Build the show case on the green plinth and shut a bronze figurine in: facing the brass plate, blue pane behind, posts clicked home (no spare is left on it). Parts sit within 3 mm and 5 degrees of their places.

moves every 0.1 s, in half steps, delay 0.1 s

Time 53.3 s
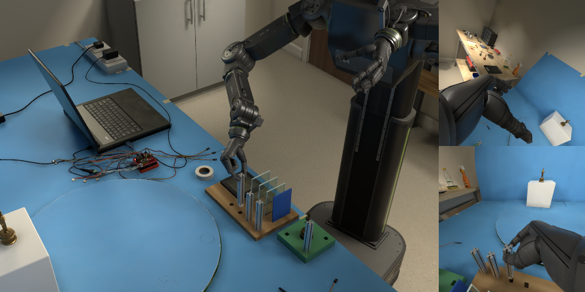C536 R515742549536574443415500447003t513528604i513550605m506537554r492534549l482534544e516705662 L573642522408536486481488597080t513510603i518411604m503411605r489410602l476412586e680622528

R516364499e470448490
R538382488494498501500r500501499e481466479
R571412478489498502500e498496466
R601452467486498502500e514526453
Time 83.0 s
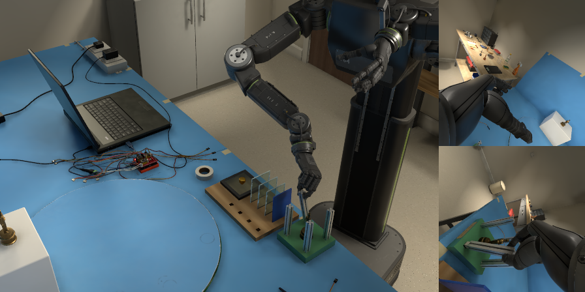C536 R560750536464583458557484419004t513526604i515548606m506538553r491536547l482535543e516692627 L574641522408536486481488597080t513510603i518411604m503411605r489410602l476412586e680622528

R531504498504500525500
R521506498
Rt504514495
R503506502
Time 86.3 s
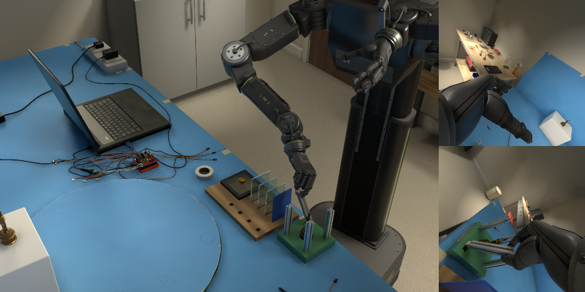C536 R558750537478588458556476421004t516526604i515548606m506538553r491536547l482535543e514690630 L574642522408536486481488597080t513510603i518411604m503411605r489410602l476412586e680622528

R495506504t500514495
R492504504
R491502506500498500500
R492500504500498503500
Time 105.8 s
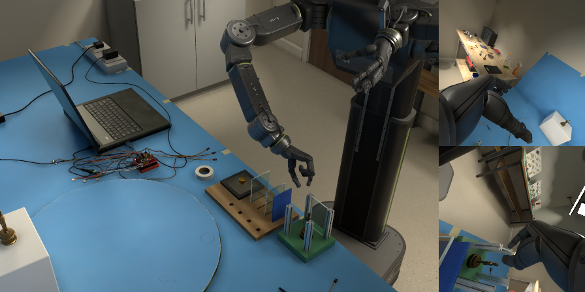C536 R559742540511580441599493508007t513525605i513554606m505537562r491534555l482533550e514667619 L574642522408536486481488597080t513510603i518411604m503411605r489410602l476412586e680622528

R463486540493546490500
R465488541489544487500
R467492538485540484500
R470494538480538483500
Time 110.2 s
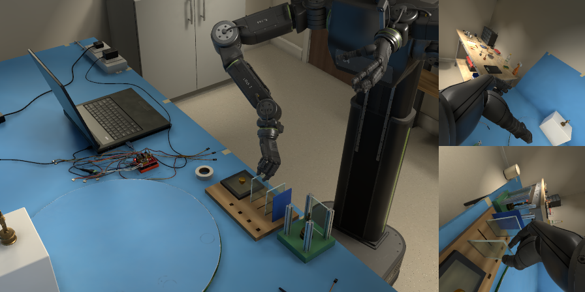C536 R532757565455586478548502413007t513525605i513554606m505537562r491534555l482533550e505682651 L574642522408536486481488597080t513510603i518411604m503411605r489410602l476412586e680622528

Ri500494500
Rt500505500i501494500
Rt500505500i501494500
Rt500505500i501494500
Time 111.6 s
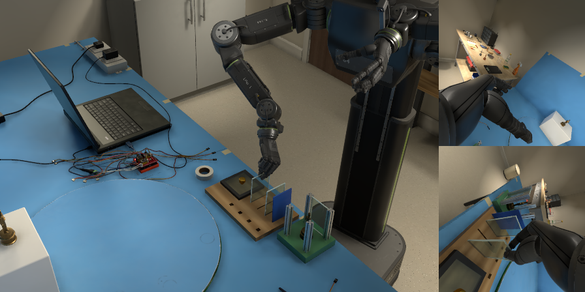C536 R532757565455586478548502413000t513534605i514544606m505537557r492534551l483533547e505681651 L574642522408536486481488597080t513510603i518411604m503411605r489410602l476412586e680622528

R511418488499500502500
R518394479498500503500m500500498r500501498l500501498
R524382473496500505500
R532384464495498506500
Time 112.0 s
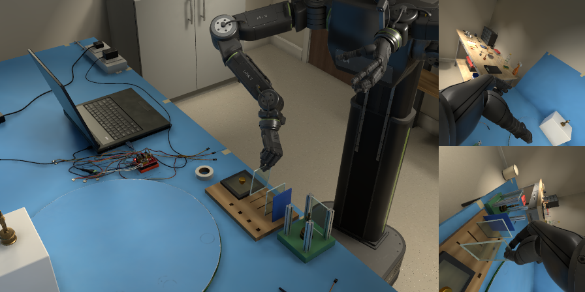C536 R533745563454586477548502412000t513534604i515544606m505537555r492534550l482533545e504675650 L573642522408536486481488597080t513510603i518411604m503411605r489410602l476412586e680622528

R539388454494498505500m500501498r500501499l500501499e502442450
R548400441494498505500
R556414430
R562430422496498505500
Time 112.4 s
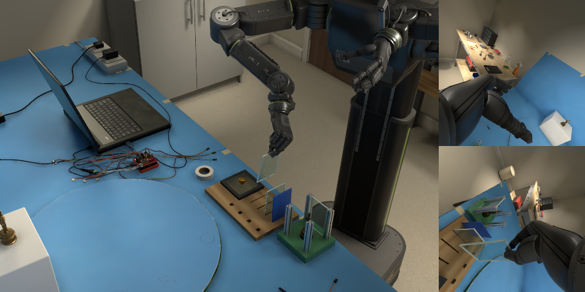C536 R539727556452584474549501413000t513534604i515544606m505538553r492535548l482535543e504666643 L573642522408536486481488597080t513510603i518411604m503411605r489410602l476412586e680622528

R566448417496498505500
R566468420494498505500e538488401
R562488426
R556508434495498504500
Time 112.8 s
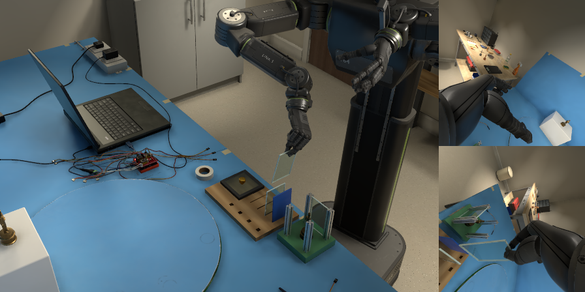C536 R549717542450582472550501413000t513534604i515544606m505538553r492535548l482535543e509662627 L574642522408536486481488597080t513510603i518411604m503411605r489410602l476412586e680622528

R548526441495498504500
R537530456
R521522475t503510497r500501499
hold
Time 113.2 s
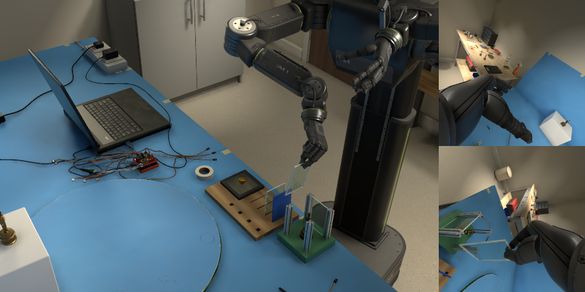C536 R558720531449580470550500414000t513534604i515544606m505538553r492535548l482535543e517666614 L574642521408536486481488597080t513510603i518411604m503411605r489410602l476412586e680622528

hold
hold
hold
hold
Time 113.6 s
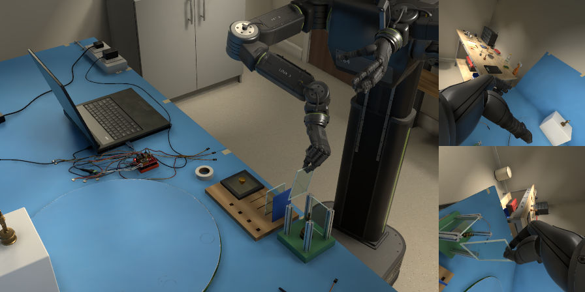C536 R559721530449580469551499414000t513534605i515544606m505538553r492536547l482535543e517666614 L574642522408536486481488597080t513510603i518411604m503411605r489410602l476412586e680622528

hold
hold
R499498504
hold
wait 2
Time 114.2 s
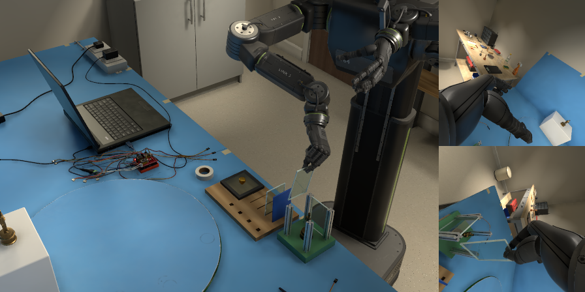C536 R559721530449580469551499414000t513534605i515544606m505538553r492536547l482535543e517666614 L574642522408536486481488597080t513510603i518411604m503411605r489410602l476412586e680622528

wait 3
R501502506490500497500
R502506507480498493500
R501510508479498492500
R502512507485498494500
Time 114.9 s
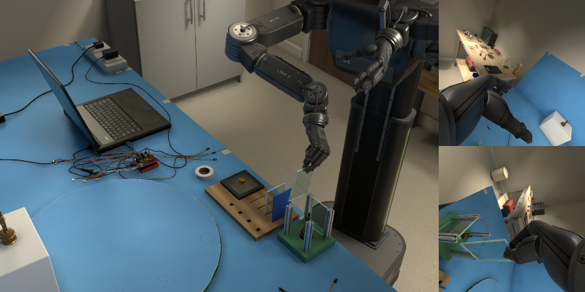C536 R559722530451579464551493414000t513534605i515544606m505538553r492536547l482535543e516668616 L574642521408536486481488597080t513510603i518411604m503411605r489410602l476412586e680622528

R504510508491498496500
R507506508
R506504509
R501502508
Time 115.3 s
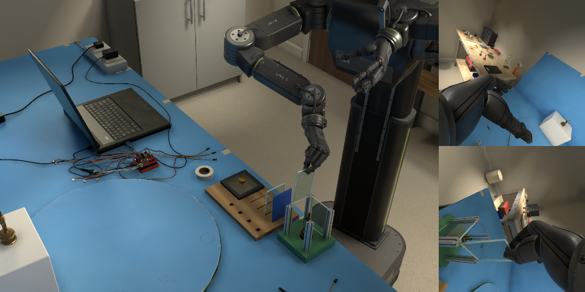C536 R560723531453578459551487415000t513534605i515544606m505538553r492536547l482535543e515673618 L574642522408536486481488597080t513510603i518411604m503411605r489410602l476412586e680622528

R499500509
R497500510
R497502510
R499502509
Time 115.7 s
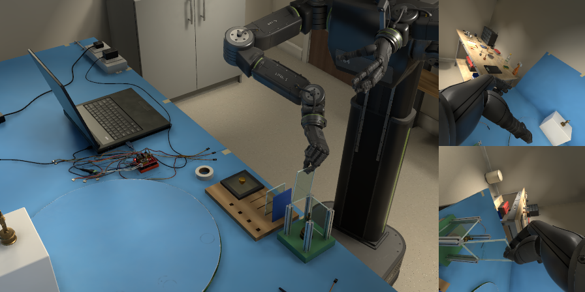C536 R559724532453578459551487415000t513534605i515544606m505538553r492536547l482535543e514673619 L574642522408536486481488597080t513510603i518411604m503411605r489410602l476412586e680622528

R500500503
R504496498501500498500
R504496495
R504496498501500498500
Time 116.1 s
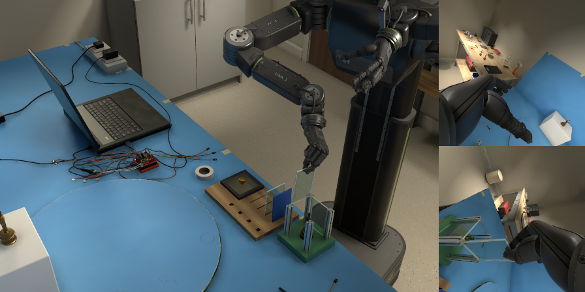C536 R559724532453579460551487415000t514534605i515544606m505538553r492536547l482535543e514673620 L574642522408536486481488597080t513510603i518411604m503411605r489410602l476412586e680622528

hold
hold
hold
R496500499502498497500
R492498497506496492500
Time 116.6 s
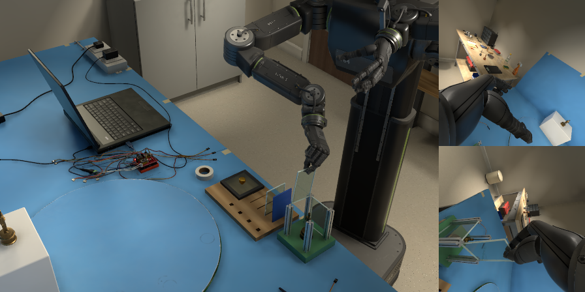C536 R560724532454579460551487415000t514534605i515544606m505538553r492536547l482535543e515673619 L574642522408536486481488597080t513510603i518411604m503411605r489410602l476412586e680622528

R491498496507494490500
R492498497507496490500
R496500499e498484499
R497500500502502497500e500488497
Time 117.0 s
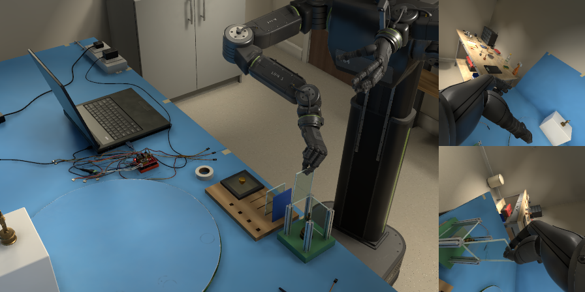C536 R559724531459583462553488416000t514534605i515544606m505538553r492536547l482535543e514671620 L574642522408536486481488597080t513510603i518411604m503411605r489410602l476412586e680622528

R499500502501500498500e502496497
R502500501501498498500e500500500
R497502500502498497500e499498502
R494502498504500495500
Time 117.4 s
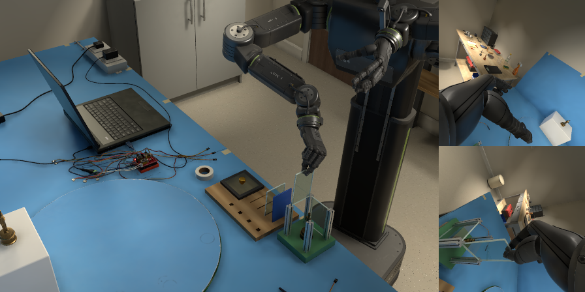C536 R558724531460584463553488416000t514534605i515544606m505538553r492536547l482535543e514670620 L574642522408536486481488597080t513510603i518411604m503411605r489410602l476412586e680622528

R492500497504502495500
R496500499
hold
hold
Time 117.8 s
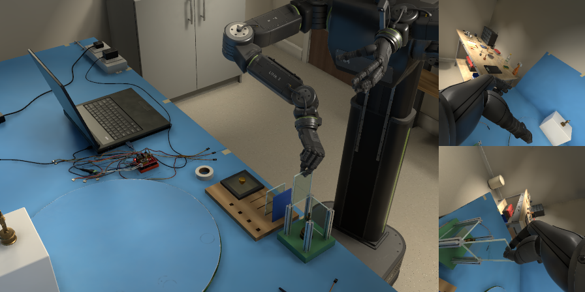C536 R557725530462585465552488415000t514534605i515544606m505538553r492536547l482535543e514669619 L574642522408536486481488597080t513510603i518411604m503411605r489410602l476412586e680622528

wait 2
R500512503
R499526502500498500500
R499548502
R499566502
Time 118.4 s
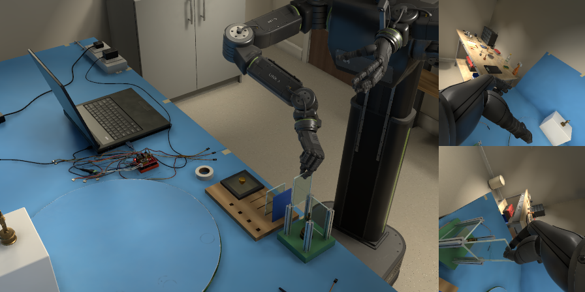C536 R557727530462585465552488416000t514534605i515544606m505538553r492536547l482535543e514671619 L574642522408536486481488597080t513510603i518411604m503411605r489410602l476412586e680622528

R500578503
R502582504
R500582503e516554499
R500580503e518548496
